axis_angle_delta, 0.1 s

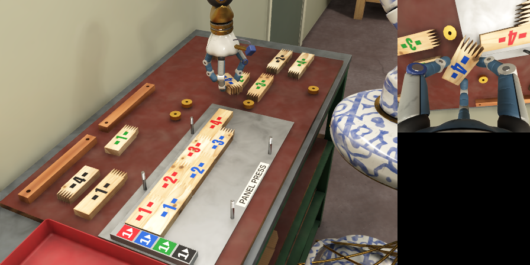R 538 24 101, -3 -4 -100, 68 73 -5, 53, tips 0 -36 146, 29 18 146, -29 18 146. Base. Camera 90 1055 722, 38 -72 -58, -90 -44 -3

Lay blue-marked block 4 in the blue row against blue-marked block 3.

position: -3.9 3.4 0.2; rotation: -0.07 0.06 -1.00 23.1; gripper: 3.9; thumb: 0.0 0.6 -0.1; index: -0.4 -0.4 -0.1; middle: 0.4 -0.4 -0.1
base: 0.0 0.0 0.0
